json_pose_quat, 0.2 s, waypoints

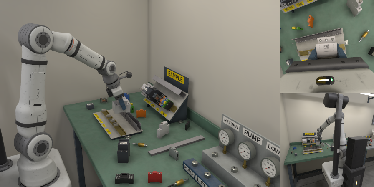R 506 173 1027, 35 9 -93, -12 -98 -15, 53. Base. Camera 24 -1026 1595, 41 84 -37, 90 -44 -1
{"arm": {"position": [0.506, 0.173, 1.027], "rotation": [0.061, -0.980, 0.072, -0.176], "gripper": 0.053}, "base": [0.000, 0.000, 0.000]}

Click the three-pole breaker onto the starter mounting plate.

{"arm": {"position": [0.488, 0.332, 0.999], "rotation": [0.012, -0.991, 0.009, -0.130], "gripper": 0.041}}
